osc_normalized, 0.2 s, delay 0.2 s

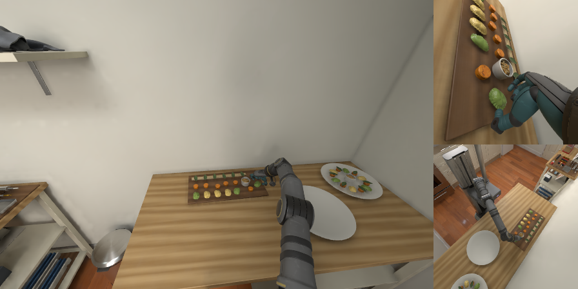R 661 -151 24, 10 -10 -99, 69 72 0, 29, tips 13 10 91, 13 68 91, 5 37 63. Base. Camera 30 150 689, 85 -8 -52, -9 -100 0

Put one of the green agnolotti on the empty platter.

[0.000, -0.002, -0.028, 0.000, 0.000, 0.000, 0.28, 0.000, 0.000, 0.000, 0.000, 0.000, 0.000, 0.000, 0.000, 0.000, 0.000, 0.000, 0.000]
